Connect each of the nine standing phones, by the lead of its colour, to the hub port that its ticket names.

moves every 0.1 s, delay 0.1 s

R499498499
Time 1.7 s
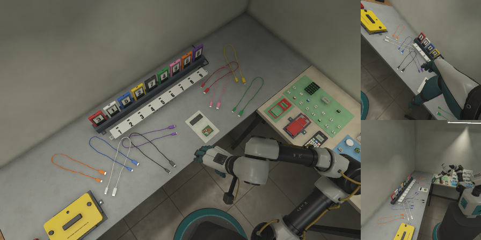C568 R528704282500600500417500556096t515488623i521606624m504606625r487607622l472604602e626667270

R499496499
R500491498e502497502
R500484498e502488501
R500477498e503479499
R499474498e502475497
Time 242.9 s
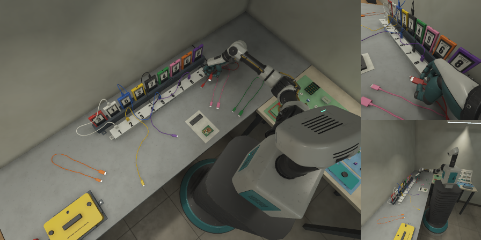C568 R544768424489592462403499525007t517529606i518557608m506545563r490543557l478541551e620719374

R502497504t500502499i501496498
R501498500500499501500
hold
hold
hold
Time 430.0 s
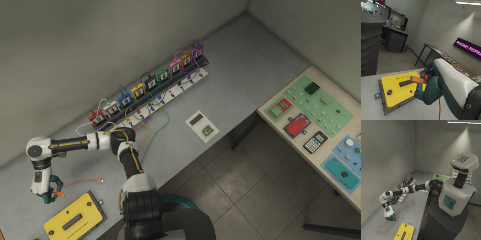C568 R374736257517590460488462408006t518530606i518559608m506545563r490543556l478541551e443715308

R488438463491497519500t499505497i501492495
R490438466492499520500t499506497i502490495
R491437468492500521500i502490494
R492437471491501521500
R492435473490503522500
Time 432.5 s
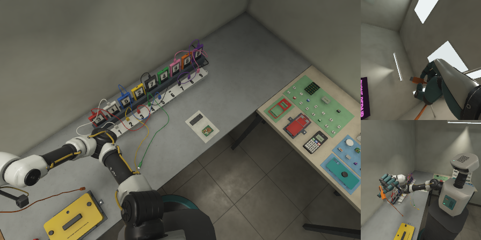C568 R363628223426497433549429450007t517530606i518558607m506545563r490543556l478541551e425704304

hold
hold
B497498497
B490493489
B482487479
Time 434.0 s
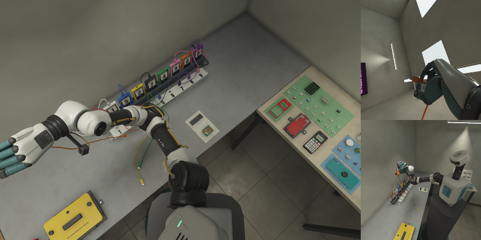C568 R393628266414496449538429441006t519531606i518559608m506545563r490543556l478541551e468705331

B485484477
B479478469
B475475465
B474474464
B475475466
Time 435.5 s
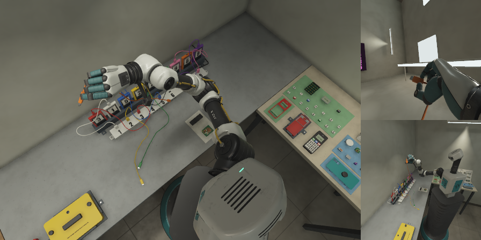C568 R437627319404497474521429433006t519531606i518559608m506545563r490543556l478541551e528703362

B482472467
B483474470
B487479476
B491486483
B496494492
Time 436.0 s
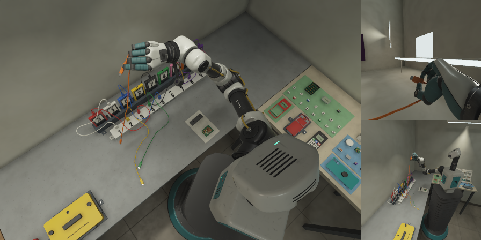C568 R460628340401496484514429431006t519531606i518559608m506545563r490543556l478541551e553705372

B498496495
B497490490
B493481480
B489473472
B487468467
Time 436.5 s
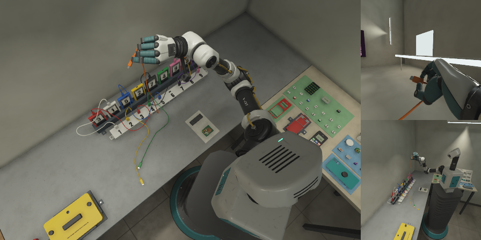C568 R466628348401497490509429430006t519531606i518559608m506545563r490543556l478541551e564704376

B486466465
B487467466
B488471470
B490477475
B494485483
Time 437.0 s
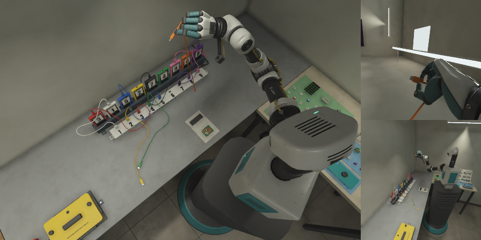C568 R496628372400496502501429430006t519531606i518559608m506545563r490543556l478541551e593704386

B498493492
hold
hold
hold
hold
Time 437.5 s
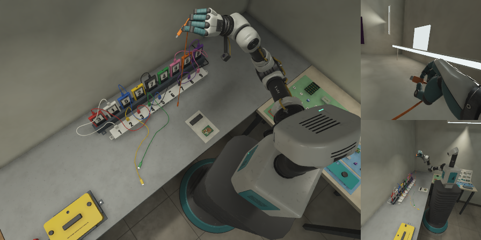C568 R499628373400497504500429430006t519531606i518559608m506545563r490543556l478541551e600705387

hold
R501498499
hold
hold
hold
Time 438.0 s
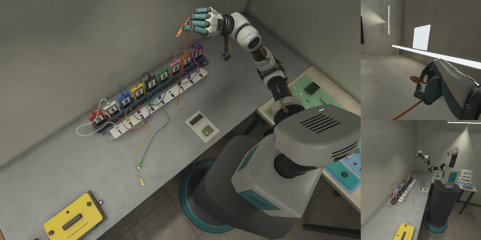C568 R500628374400496504500429430006t519531606i518559608m506545563r490543556l478541551e601704388

hold
hold
hold
R501497496500498497500
R503496493499496493500
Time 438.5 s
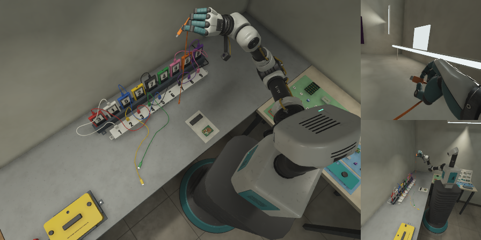C568 R500628374400497504499429430006t519531606i518559608m506545563r490543556l478541551e600704388

R504495490498493490500
R505495489498491488500
R507495487498490487500
R509496485498490486500
R512496482498489484500
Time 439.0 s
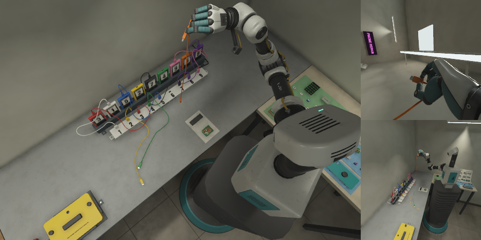C568 R503627369402516490495427432006t519531606i518559608m506545563r490543556l478541551e600698390

R516496480498488482500
R523497479498487479500t499504498i501493497
R530499478498485476500t499503498
R535501480498485473500t499504498
R538504484498485470500i502492496
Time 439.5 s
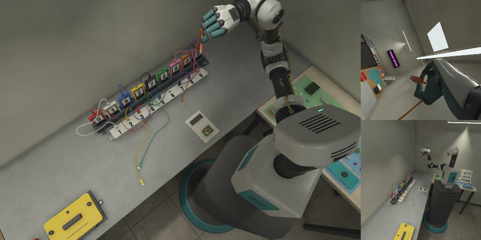C568 R516628359419549467484428432005t518531607i518559608m506545563r490543556l478541551e599688393

R539509490498487469500t500505497i502491496
R538512497497488470500t500506496i502490495m500500499
R535515507496491471500t500507496i501489494
R529516515495493472500t500508495i502488493
R522518520493495474500
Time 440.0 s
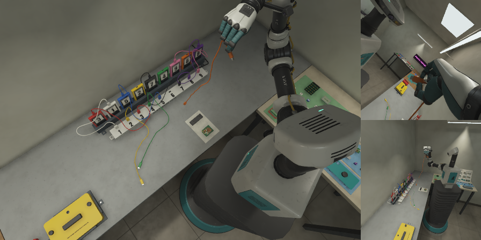C568 R537636357463578450461438431005t519531607i518559609m506545563r490543556l478541551e599681394

R516519523491496477500i502488494
R511522526490497480500
R508524528490499482500
R503529531489501483500
R498534534487503484500
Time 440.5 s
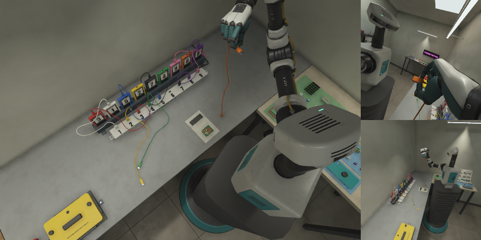C568 R546648371496576435442445440005t519532607i518559609m506545563r490543556l478541551e603685393

R492543536487506486500
R487550537487509488500
R484556536489511490500
R483559533492512493500
R481561528496512496500
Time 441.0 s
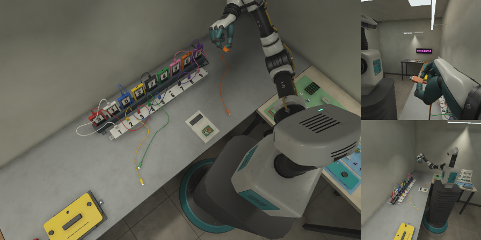C568 R541673390500558419423448462005t519532607i518559609m506545563r490543556l478541551e607694391

R480563524499512497500
R478563518504510499500
R476562514509509501500
R474559509513506503500
R474554505515503504500
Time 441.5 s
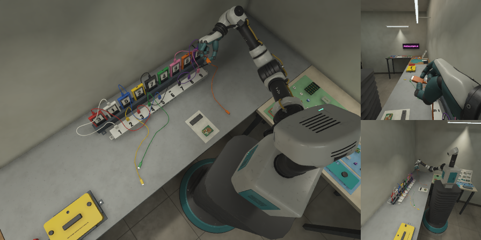C568 R529707401487562422417451475005t519532607i518559609m506545563r490543556l478541551e602707386

R474550501517501504500
R475548499520500503500
R474544497523497504500
R473542496525495505500
R471537495528494505500
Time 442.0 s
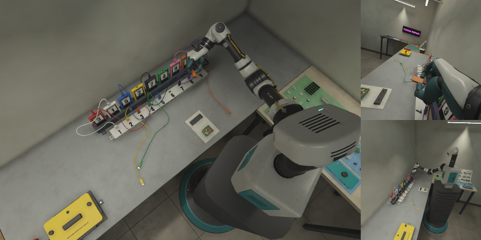C568 R515734403482583447421456458005t519532607i518559609m506545563r490543556l478541551e590717381

R472533495530493506500
R472526495531493507500
R473522495531493507500
R474518496531494508500
R476517496529496509500
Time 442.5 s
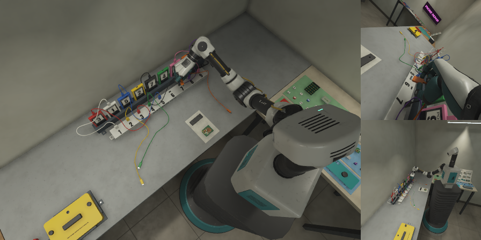C568 R499751403475597494432478430005t519532607i518559609m506545563r490543556l478541551e578727370

R479520497527498511500t499506496i502489493r500500499
R482523497524500512500t500507496i503488493
R485521498520502513500i502489493
R487516498518504513500i502488493
R489509497516504513500t499506496i501489494
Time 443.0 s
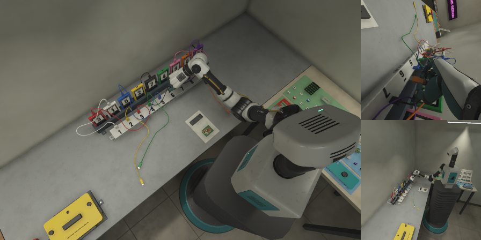C568 R488762404457584533435497424005t519532607i518559609m506545563r490543556l478541551e577738356

R490503495516503512500t499507496i502489495
R494501495515503510500t499506497i502490496
R498503496513503508500t499504497i501492496
R500507497509504508500
R500511498505505509500m500500501r500500501
